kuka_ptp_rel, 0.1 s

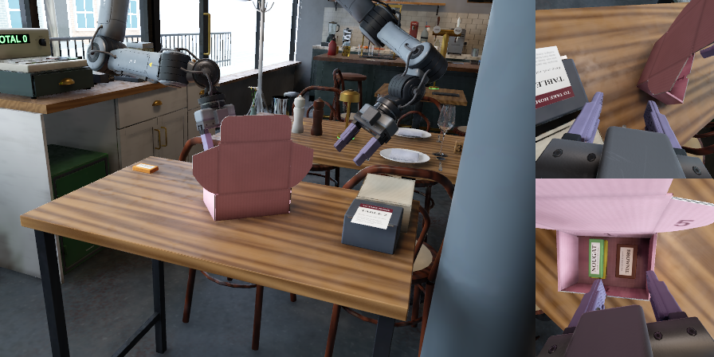R joints 8 14 -43 99 -42 -70 66, 383 4 965, 27 21 -94, 38 -92 -9, 61. L joints 28 45 -32 65 -74 6 24, 486 303 1000, 11 -66 -74, -87 -42 25, 61. Torso joints 661. Camera 1486 -93 1305, -92 18 -34, 17 98 5

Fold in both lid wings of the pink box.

R: PTP_REL {A1 -0.54, A2 2.00, A3 3.99, A4 0.63, A5 -5.42, A6 4.98, A7 -1.52}
L: PTP_REL {A1 -0.04, A2 0.05, A3 0.03, A4 0.08, A5 -0.02, A6 0.00, A7 0.04}
